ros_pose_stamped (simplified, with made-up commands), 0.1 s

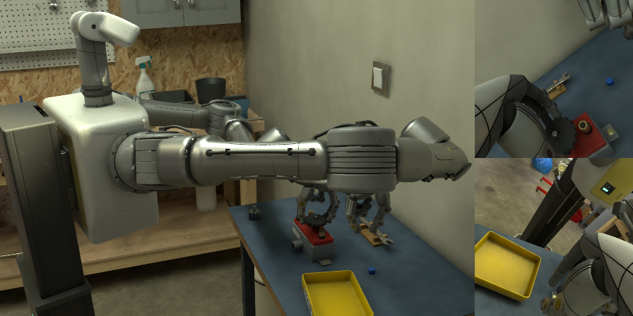R 489 -409 152, 0 0 -100, -78 62 0, 8, tips 16 33 134, 17 67 135, 7 47 80, -11 43 71. L 499 -244 100, 0 0 -100, -95 31 0, 49, tips 13 -14 134, 26 -79 136, 6 -79 135, -11 -44 67. Base. Camera -232 -1016 692, 50 78 -37, 83 -55 -4
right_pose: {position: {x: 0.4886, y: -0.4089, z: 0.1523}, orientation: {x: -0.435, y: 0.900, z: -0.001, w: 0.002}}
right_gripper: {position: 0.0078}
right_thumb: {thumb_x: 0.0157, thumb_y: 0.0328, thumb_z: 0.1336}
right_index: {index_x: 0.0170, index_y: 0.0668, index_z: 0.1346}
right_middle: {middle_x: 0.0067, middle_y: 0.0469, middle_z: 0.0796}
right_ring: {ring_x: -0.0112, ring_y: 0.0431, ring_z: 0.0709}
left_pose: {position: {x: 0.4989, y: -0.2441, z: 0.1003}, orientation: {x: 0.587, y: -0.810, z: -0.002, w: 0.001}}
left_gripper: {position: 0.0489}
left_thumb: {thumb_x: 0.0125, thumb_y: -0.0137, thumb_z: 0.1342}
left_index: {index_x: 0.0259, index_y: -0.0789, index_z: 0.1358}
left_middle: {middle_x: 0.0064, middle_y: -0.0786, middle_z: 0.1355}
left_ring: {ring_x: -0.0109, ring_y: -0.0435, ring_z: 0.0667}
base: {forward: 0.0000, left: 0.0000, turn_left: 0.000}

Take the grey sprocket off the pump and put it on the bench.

right_pose: {position: {x: 0.4885, y: -0.4088, z: 0.1524}, orientation: {x: -0.435, y: 0.900, z: -0.001, w: 0.002}}
right_gripper: {position: 0.0100}
right_thumb: {thumb_x: 0.0151, thumb_y: 0.0317, thumb_z: 0.1346}
right_index: {index_x: 0.0164, index_y: 0.0690, index_z: 0.1355}
right_middle: {middle_x: 0.0074, middle_y: 0.0470, middle_z: 0.0802}
right_ring: {ring_x: -0.0112, ring_y: 0.0430, ring_z: 0.0709}
left_pose: {position: {x: 0.4989, y: -0.2434, z: 0.1192}, orientation: {x: 0.587, y: -0.810, z: -0.002, w: 0.000}}
left_gripper: {position: 0.0341}
left_thumb: {thumb_x: 0.0135, thumb_y: -0.0294, thumb_z: 0.1322}
left_index: {index_x: 0.0247, index_y: -0.0702, index_z: 0.1336}
left_middle: {middle_x: 0.0063, middle_y: -0.0702, middle_z: 0.1334}
left_ring: {ring_x: -0.0109, ring_y: -0.0445, ring_z: 0.0637}
base: {forward: 0.0001, left: 0.0000, turn_left: 0.000}
